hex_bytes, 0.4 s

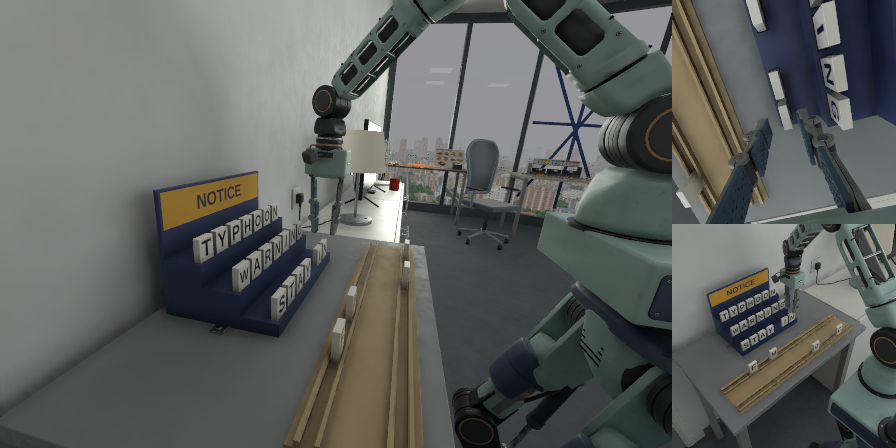R -16 208 711, -1 100 -1, -97 -1 23, 35. Base. Camera 312, 2 28 96, 100 -6 0

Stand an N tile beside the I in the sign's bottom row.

8F962C48D51A7FA7FB5DE800800800
